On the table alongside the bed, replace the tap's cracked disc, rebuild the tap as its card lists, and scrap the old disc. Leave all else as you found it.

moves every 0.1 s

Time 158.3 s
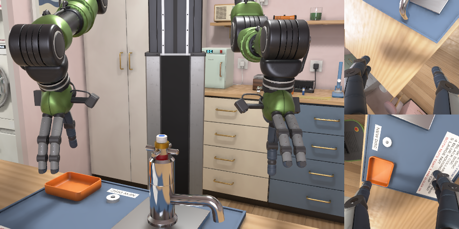C512 R443558419500600500496500400126t500425646i512574647m488574647e446471483 L553557400498588452503548588126t500575645i512426647m488426647e556497499

R500498504t500501500i500499500m500499500 L500499502
R502497497496506500500t500509500i500491500m500491500 L500500509
R506496487491515499500t500512500i500488500m500488500 L501502521
R511491480487530498500t500511500i500489500m500489500 L501505538
R517484481487543497500t500510499i500490499m500490499 L502506554499500500500
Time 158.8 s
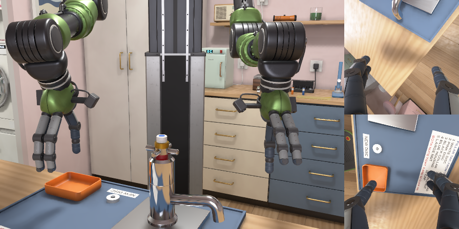C512 R445557414500600491476491403106t500438646i512561647m488561647e445475485 L553558408498588452503548588126t500575645i512426647m488426647e557501504

R525474488491554495500t500511500i500489500m500489500 L502507564497500500500
R533466497496560493500t500511500i500489500m500489500 L502507567495500500500
R544457506501563491500t500512500i500488500m500488500 L502508569494500500500
R555451513505564491500t500511500i500489500m500489500 L502509570494500500500
R566451517507561491500t500511500i500489500m500489500 L503510574
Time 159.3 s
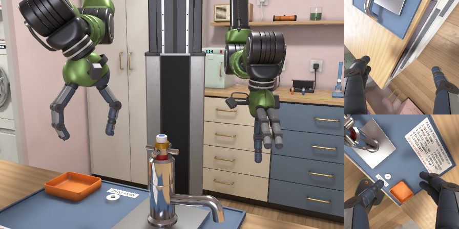C512 R459543412498599487415492448076t500453646i512546647m488546647e447491497 L554561432498585447503553585126t500575645i512426647m488426647e558517533

R574456519508558493500t500511500i500488500m500488500 L503510576
R577465518508550495500t500504500i500497500m500497500 L503511580
R577474515508543497500t500518497i500486498m500486498 L503512584502500500500
R567483511506533498500t500502500i500499500m500499500 L503513589504500500500
R553489507503524499500t500515497i500487498m500487498 L503513592506500500500
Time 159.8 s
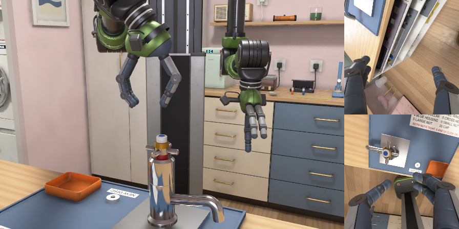C512 R492529419500600500402500519047t500469645i512532646m488532646e459497504 L555567470498585447503553585126t500575645i512426647m488426647e559521567

R534494504501515499500t500496501i500501501m500501501 L503514595508500500500
R517497502 L502514596508500500500
L502513592507500500500
L502511584
L502509569503500500500
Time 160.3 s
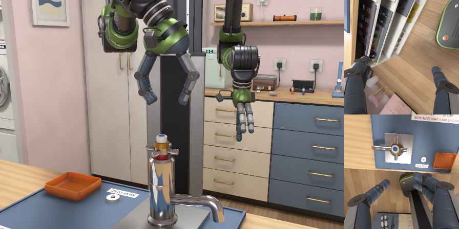C512 R498528420500600500404500528049t500466646i512532647m488532647e463497505 L557572507498589455503545589126t500575645i512426647m488426647e560513600

L501507553
L501504533
L500502517
hold
hold
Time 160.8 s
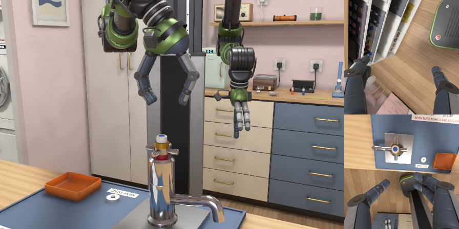C512 R498528419500600500404500528049t500466646i512532647m488532647e463497505 L557574518498590456503544590126t500575645i512426647m488426647e561506613

hold
hold
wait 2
R499499502 L499499502
hold
hold
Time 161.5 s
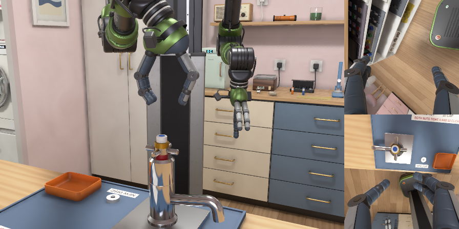C512 R498528420500600500404500528049t500466646i512532647m488532647e463497505 L557574519498590456503544590126t500575645i512426647m488426647e561506613

hold
B501500500
B509499500
L500500501 B522498500
R499500499 B534497500
B538496500
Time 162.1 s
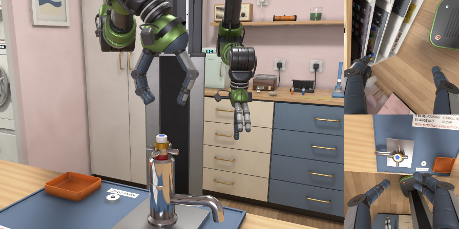C512 R497527412500600499404500528049t500466646i512532647m488532647e462497498 L556574510498590456503544590126t500575645i512426647m488426647e560506606

B533496500
B520498500
hold
hold
hold
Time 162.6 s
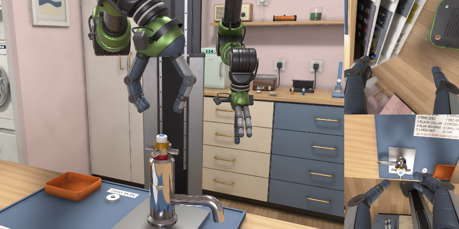C512 R496527404500600500404500528049t500466646i512532647m488532647e460498489 L555574503498590456503544590126t500575645i512426647m488426647e559505597

hold
hold
hold
hold
hold
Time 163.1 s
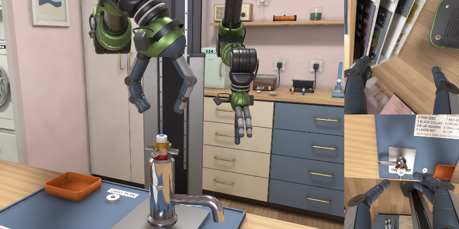C512 R496529402500600500404500528049t500466646i512532647m488532647e460497489 L555574501498590457503544590126t500575645i512426647m488426647e559506597

hold
hold
hold
hold
hold
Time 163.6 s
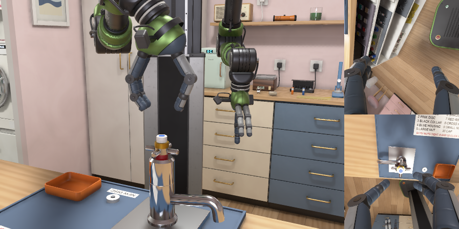C512 R496528404500600500404500528049t500466646i512532647m488532647e460497489 L555574502498590456503544590126t500575645i512426647m488426647e559506597

R499497500 L499497500
R499489502e500491500 L500489501e500491500
R500479503e500482500 L500480502e500482500
R500472502e500474499 L500473502e500474500
R500471502e500472499 L499471502e500473499
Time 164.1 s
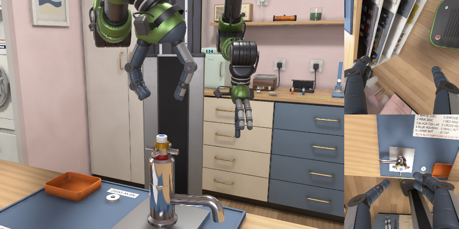C512 R496523403500600500404500528049t500466646i512532647m488532647e460493489 L555569502498590456503544590126t500575645i512426647m488426647e559502597

R499474501e500473500 L499474501e500474499
R499482501e500479500 L499482501e500480499
hold
L500498501
R500499501
L500499501
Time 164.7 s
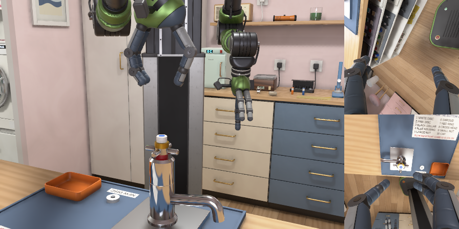C512 R496516403500600500404500528049t500466646i512532647m488532647e460485489 L555562502498590456503544590126t500575645i512426647m488426647e559494597

hold
hold
R500509500500505500500t500505500i500494500m500494500
R501520499500512500500
R501529499500525500500t500505500i500494500m500494500
R501531499500536500500t500501500i500499500m500499500
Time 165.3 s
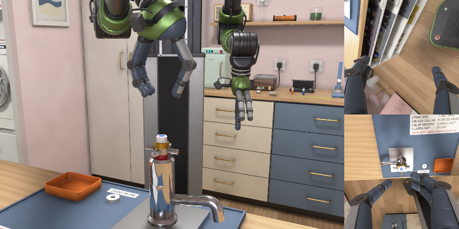C512 R496522403500600501410500544039t500471646i512527647m488527647e460487491 L555562502498590456503544590126t500575645i512426647m488426647e559494597

R501533500499543500500t500507498i500494498m500494498
R501534501499544500500t500503500i500498500m500499500
R501531501499537500500t500505499i500495499m500495499
R501525501499528500500t500500501i500501501m500501501
R500515500499516500500m500501500
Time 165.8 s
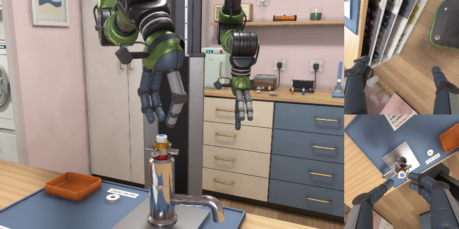C512 R497535403500600500445500584031t500475645i512523646m488524646e462492499 L555562502498590456503544590126t500575645i512426647m488426647e559494597

R499507501499508500500
Ri500501500
hold
hold
R500503500505501503500t500501500i500499500m500499500
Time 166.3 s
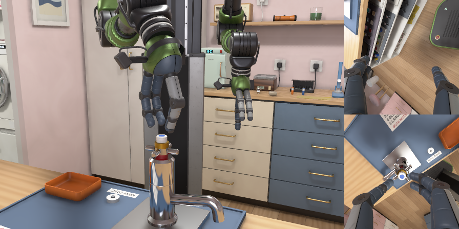C512 R497536402500600500449501586034t500474646i512525647m488525646e462493500 L555562502498590456503544590126t500575645i512426647m488426647e559494597

R500507498510503506500
R501513496513504508500
R501518496513505507500
R500520498509503505500
R499519501
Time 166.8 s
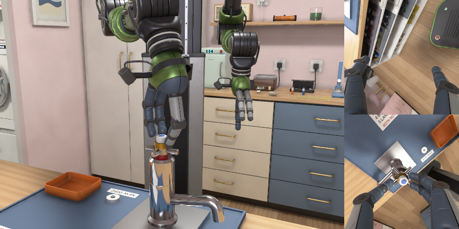C512 R497543401492598516454482587032t500475646i512524647m488524646e466485490 L555562502498590456503544590126t500575645i512426647m488426647e559494597

R499512502
R499506502
hold
R499500501500500500500
hold
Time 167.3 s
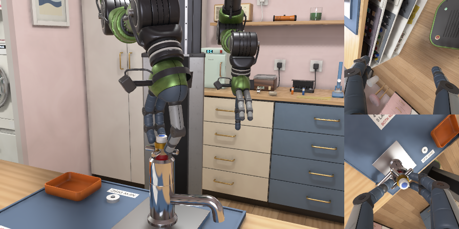C512 R497546402491598516454481587032t500475646i512524647m488524646e466485490 L555562502498590456503544590126t500575645i512426647m488426647e559494597

hold
R500499501500499500500t500505500i500495500m500496500
R500499501500498500500
R500499502500497500500t500505500i500495500m500496500
R499499501500496500500t500506500i500499500m500496500
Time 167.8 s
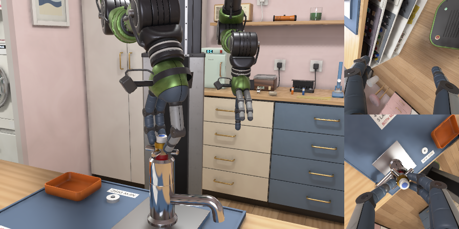C512 R497546402491598517453481586024t500480646i512520647m488521646e466485490 L555562502498590456503544590126t500575645i512426647m488426647e559494597

R499499501500496500500t500505500m500496501
R499499501500496500500t500506499m500495500
R500499501500497500500t500503499i500496499m500498499
R500499501500493500500t500507496i500491497m500495497
R500499502500474500500t500509496i500490497m500493497
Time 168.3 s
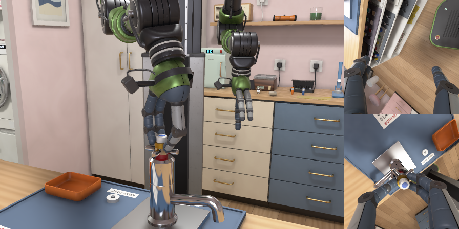C512 R497546402490598516446481582019t500483645i512519647m488519646e466484489 L555562502498590456503544590126t500575645i512426647m488426647e559494597

R500499503500453500500
R501499504500436500500t500510497m500493498
R501499504500429499500t500512496m500491498
R500499504500427499500t500513495i500492497m500491497
R500499504500426499500
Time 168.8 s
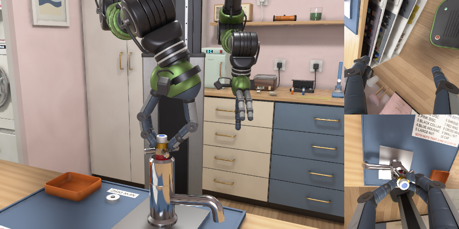C512 R497546402481598501402481508017t500483645i512517646m488518646e466482486 L555562502498590456503544590126t500575645i512426647m488426647e559494597

R499498504500426499500
R498498503501426499500
R497498503501427500500
R497498502501427500500
R496498502500427500500
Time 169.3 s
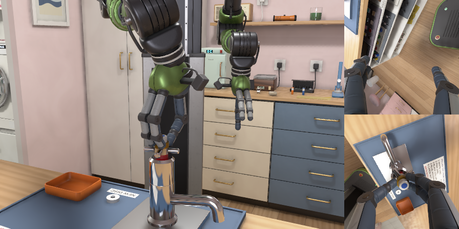C512 R497546403490598484444481419017t500483645i512517646m488518646e468474480 L555562503498590456503544590126t500575645i512426647m488426647e559494597

R496498501501426500500
R496498501500426501500
R496498500500426501500
R497498500500427501500
R497498499500427501500
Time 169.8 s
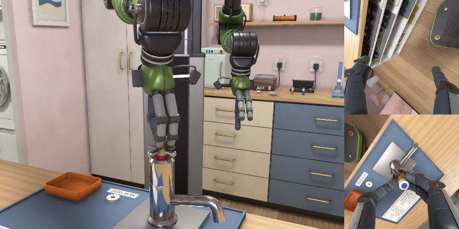C512 R496546403509598483542481411017t500483645i512517646m488518646e471469477 L555562502498590456503544590126t500575645i512426647m488426647e559494597

R497498499500426501500
R498498498499426501500
R499498498499426501500
R499498498499426501500
R500498498499426501500
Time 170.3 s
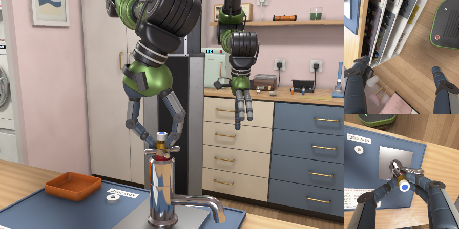C512 R495545402520598498596480482017t500483645i512517646m488518646e472474481 L555562502498590456504544590126t500575645i512426647m488426647e559494597

R501498498498426501500
R502499498498426500500
R502499499498426500500i500494498
R502498499499426500500
R503498500498426500500
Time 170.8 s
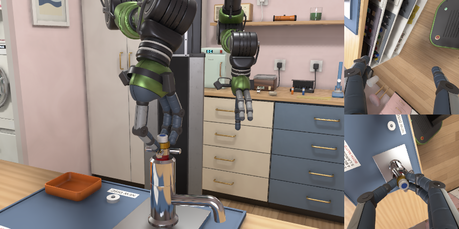C512 R496545402512598516563480575017t500483645i512517646m488518646e470481487 L555562502498590456503544590126t500575645i512426647m488426647e559494597

R503499500498426500500
R503499501498430499500
R502498501499450499500
R500498501499473499500
hold
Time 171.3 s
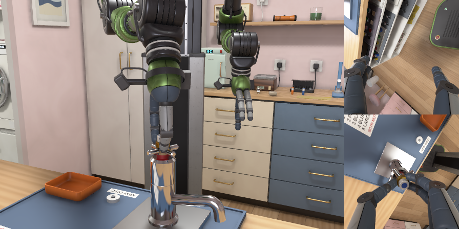C512 R497545401497598519484481597017t500483645i512517646m488518646e467484490 L555562502498590456503544590126t500575645i512426647m488426647e559494597

hold
Rm500490496
hold
Rt500506498i500497499m500495498
R499499501500501500500t500499500i500499500m500499500
R499499501500514500500t500498500i500501500m500501500
R498499502500536500500t500497500i500503500m500502500
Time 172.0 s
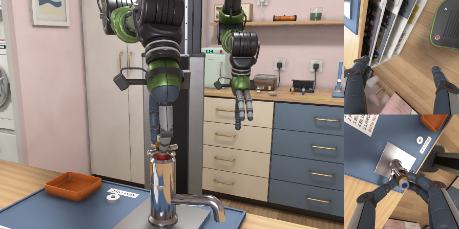C512 R496545401498598519487481597020t500482645i512518646m488519646e467485490 L555562502498590456503544590126t500575645i512426647m488426647e559494597

R497499502500557500500t500497500i500504500m500503500
R497499501500568500500m500503500
R497499501500572501500i500501500m500501500
R497499502500572501500t500498500
R498499503499573501500i500501500
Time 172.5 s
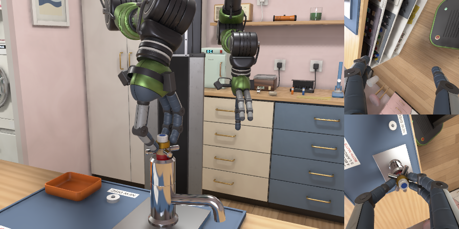C512 R496545402514598514568480571026t500478645i512521646m488522646e470481487 L555562502498590456503544590126t500575645i512426647m488426647e559494597

R498499503499573501500
R499499503500573501500t500499500m500501500
R499499503500572500500
R499499503500572500500
R499499504500572500500
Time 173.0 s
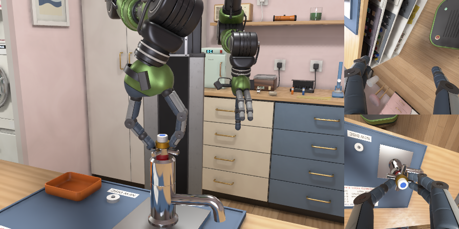C512 R496545402519598495595480477029t500477645i512522647m488523646e472474481 L555562502498590456503544590126t500575645i512426647m488426647e559494597

R500499504501572500500
R500498503501573500500
R500498503501573500500
R500499503501573500500
R501499503501572500500
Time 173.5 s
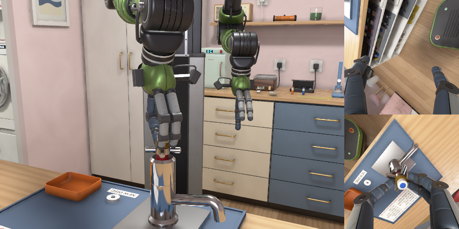C512 R496545403506598482528481406029t500477645i512522647m488523647e471469477 L555562502498590456503544590126t500575645i512426647m488426647e559494597

R501499502501572500500
R501499501500572500500
R501499500500573500500
R501497500502574498500
R500494499505575493500
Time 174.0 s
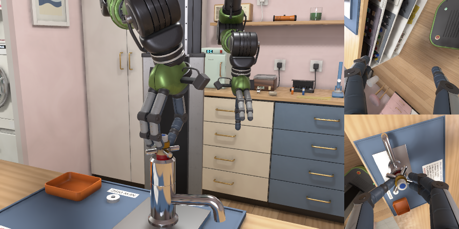C512 R497545402487598486433481428029t500477645i512522647m488523647e468474480 L555562502498590456503544590126t500575645i512426647m488426647e559494597

R499491499506575488500
R498490500504575484500
R498490501502562485500
R498493502501540490500
hold
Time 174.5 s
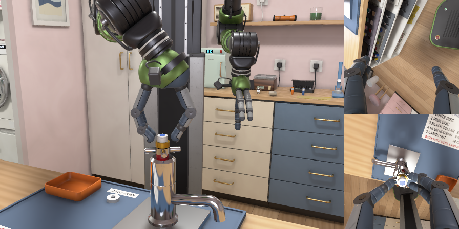C512 R497542402499600500401499513029t500477645i512522647m488523647e460485489 L555562502498590456503544590126t500575645i512426647m488426647e559494597

hold
hold
hold
hold
hold
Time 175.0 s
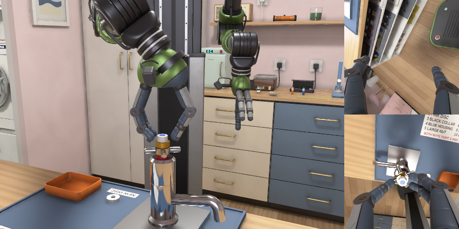C512 R497542402500600500402500518029t500477645i512522647m488523647e460486489 L555562502498590456503544590126t500575645i512426647m488426647e559494597

R501499502
R502500501
hold
hold
hold
